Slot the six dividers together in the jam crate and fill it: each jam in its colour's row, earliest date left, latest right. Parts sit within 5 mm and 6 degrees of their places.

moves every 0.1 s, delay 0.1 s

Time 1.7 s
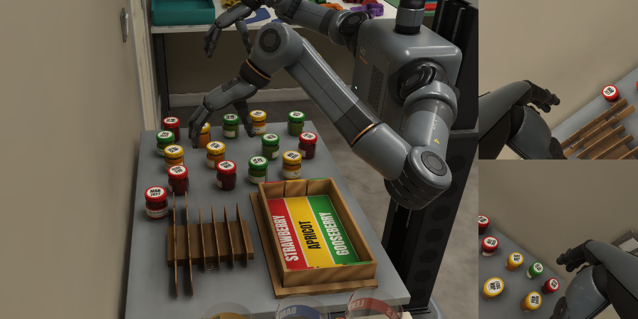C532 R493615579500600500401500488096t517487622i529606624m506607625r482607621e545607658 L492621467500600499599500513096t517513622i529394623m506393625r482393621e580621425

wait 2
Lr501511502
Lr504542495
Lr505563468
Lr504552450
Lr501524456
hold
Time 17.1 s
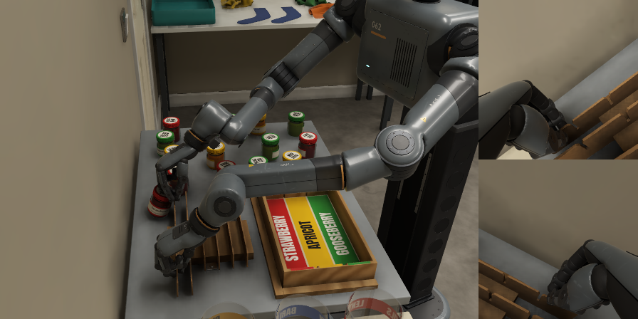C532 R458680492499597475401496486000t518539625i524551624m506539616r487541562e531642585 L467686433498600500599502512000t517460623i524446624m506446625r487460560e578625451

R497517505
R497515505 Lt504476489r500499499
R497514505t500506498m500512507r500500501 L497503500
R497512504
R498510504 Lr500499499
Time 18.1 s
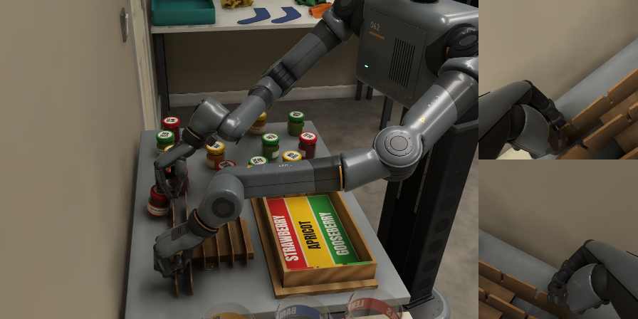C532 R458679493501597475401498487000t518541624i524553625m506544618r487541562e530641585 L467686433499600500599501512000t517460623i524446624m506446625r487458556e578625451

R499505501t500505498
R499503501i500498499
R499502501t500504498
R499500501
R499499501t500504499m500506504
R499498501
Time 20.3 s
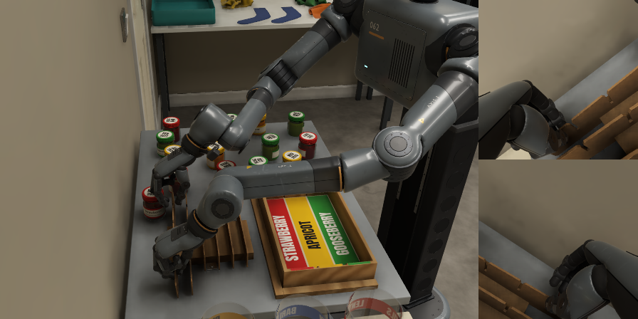C532 R459677484500600491401498487014t518532624i525562625m506561625r487540567e528635571 L466686433499600500599501512000t517459623i524446624m506446625r486458556e578625451

hold
Rt499501500i500499500
hold
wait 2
R499506501
R499512501500499499500
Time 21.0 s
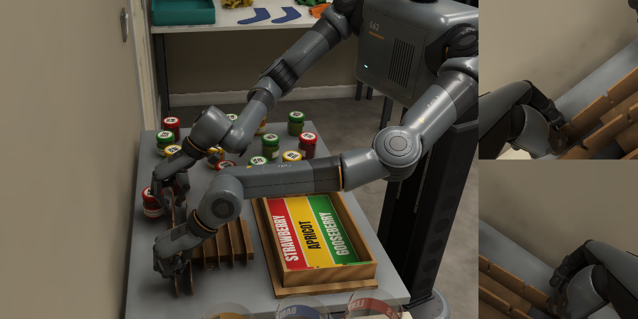C532 R459678482499600494401498487013t517532624i525562625m506561625r487540567e528633568 L467686433499600500599501512000t517459623i524446624m506446625r486458556e578625451

R500515501e500500500
R500515500
R500514500
R500512500t500503500i500497500m500497500
R500508500t500505500i499494500m500495500
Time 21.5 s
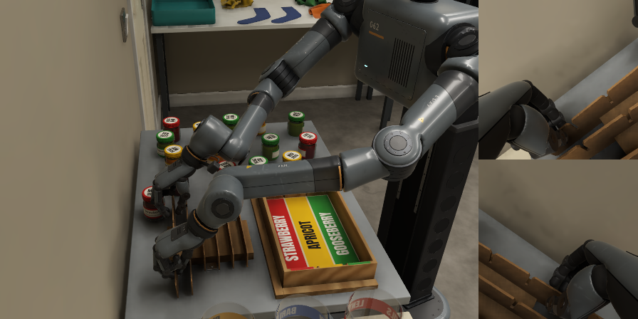C532 R459684482500600494401499486013t517532624i525562625m506561625r487540567e529634568 L466686433499600500599501512000t517459623i524446624m506446625r486458556e578624451

R500504500t500505500m500495500
Rt500505500i499494500m500494500
Rt500499500i499494500m500495500
Rt501503499i500498499m500499499
Rt501512496i500495497m500497497r500500498
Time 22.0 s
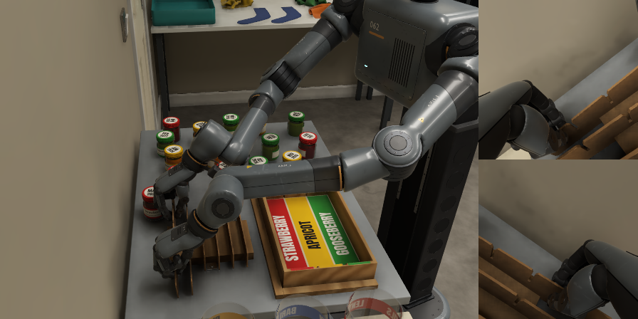C532 R459687482500600494401499486002t516536624i524554625m506554625r487540567e530634567 L467686433499600500599501512000t517459623i524446624m506446625r486458556e578624451

R500501500t503522491i499492495m500493495r500500497
Rt503527488i499489494m500490494
R499498500t504525489i499489495r500500497 L500499500
R499489500i499488495m500490495r500500497 L500491500
R500479500 L500480500
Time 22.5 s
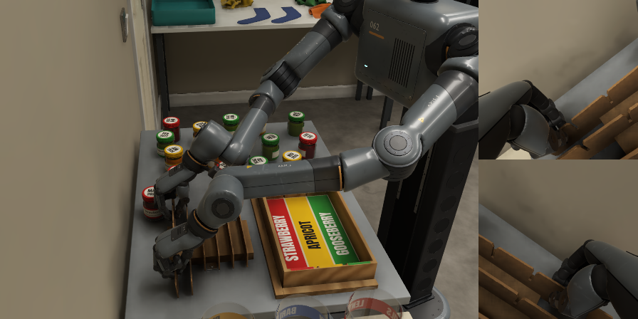C532 R459687482500600494401499486000t516539623i524553624m506553623r487540563e530635567 L467686433499600500599501512000t517459623i524446624m506446625r486458556e578624451

R504468501r500500497 L505468500t505477489i499514494m500514492e510493482
R512462502 L512462501
R528469504 L528469503
R544480506501500500500r500501498e505513518 L543480505
R553491507e510517518 L553491506
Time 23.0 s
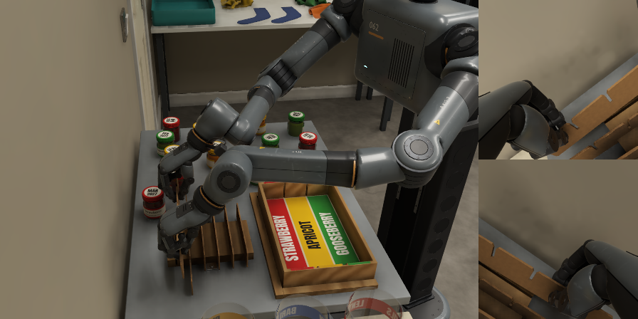C532 R463673483499600493401498486000t516539623i524553624m506553623r487540560e528635572 L470672434499600500599501512000t517459623i524446624m506446625r486458556e587623441

R556498508e514519516 L555497506
R556502508m500489494r500501498 L556500506
R555502508 L555501506
R555502508 L555501506
R555502508e517515507 L556501506
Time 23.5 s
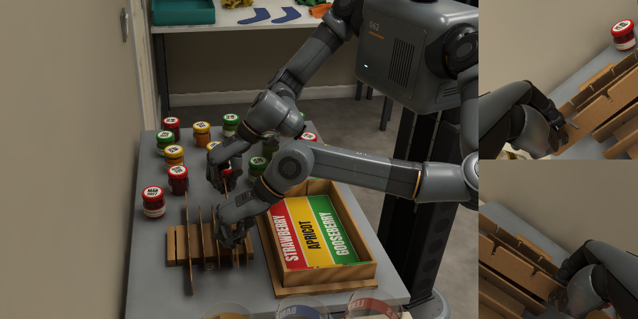C532 R494670487499600494401498486000t517539623i524553624m506553623r487542557e536645580 L502669438498600500599502512000t517460623i524446624m506446625r486458556e616626430

R555501508e516513505 L556501505e553486491
R555501508e517513503 L555501505e553480494
R555502508e518512502 L555501504
R554502508e519511500 L555501504
R552501508e519510498 L554500504
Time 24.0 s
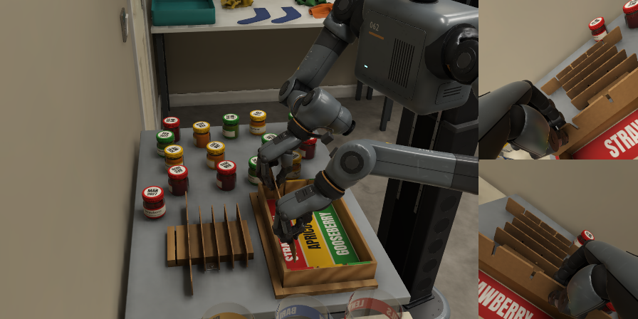C532 R525670491499600493401498486000t517540623i524553624m506553623r487542556e546653584 L532669443498600500599502512000t518460623i524446624m506446625r486458556e645619427

R549501508e517508497 L550500503
R537501507 L538501502
R524501505 L525501501
R511502503 L512501499
Rt502523490r500501500 L504501497
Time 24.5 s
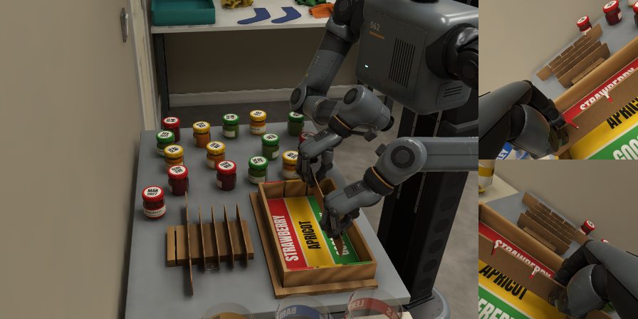C532 R548670494499600493401498486000t517540623i524553624m506553623r487542556e554657583 L555669446499600500599501511000t518460623i524446624m506446625r486458556e666603430

Lt503477490
hold
R500501501 L500501496499499500500
R501506500499501502500 L500503496498499502500
R501510500498501503500 L501505495496500504500
